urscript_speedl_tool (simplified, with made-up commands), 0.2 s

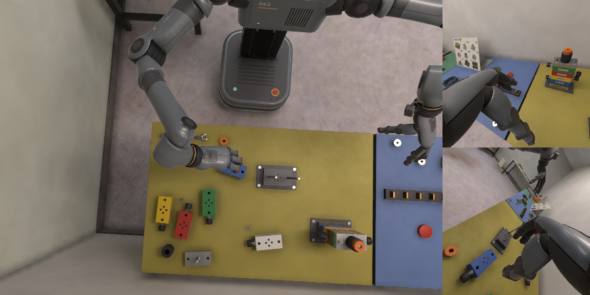R 2 919 40, 17 96 -21, 99 -16 5, 63, tips 17 7 124, 27 86 125, 6 87 125, -16 87 121. L 510 852 85, -31 92 -23, -67 -4 74, 96, tips 17 13 122, 29 -106 123, 6 -107 125, -18 -107 121. Base. Camera 1126, 0 100 9, 100 0 0

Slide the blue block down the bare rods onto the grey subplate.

right: speedl(in_tool([0.004, 0.022, 0.081, -0.05, -0.21, -0.67]), a=5)
right: rq_move(86)
right: set_thumb([0.000, 0.000, 0.000])
right: set_index([0.000, 0.000, 0.000])
right: set_middle([0.000, 0.000, 0.000])
right: set_ring([0.000, 0.000, 0.000])
left: speedl(in_tool([0.000, 0.000, 0.000, 0.00, 0.00, 0.00]), a=5)
left: rq_move(0)
left: set_thumb([0.000, 0.000, 0.000])
left: set_index([0.000, 0.000, 0.000])
left: set_middle([0.000, 0.000, 0.000])
left: set_ring([0.000, 0.000, 0.000])
set_base([0.000, 0.000, 0.00])
